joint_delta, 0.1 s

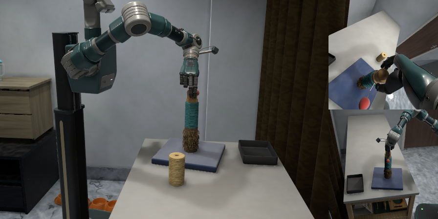R joints 125 10 -121 90 105 -100 145, 533 -39 285, 0 0 -100, 18 -98 0, 51, tips 15 14 125, 23 79 126, 7 80 125, -10 40 66, -21 39 60. Torso joints 657. Base. Camera 817 -1364 574, -29 92 -26, 95 30 1

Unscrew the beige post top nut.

R498499501497505495501501t500500500i500500500m500500500r500500500l500500500 B500500500
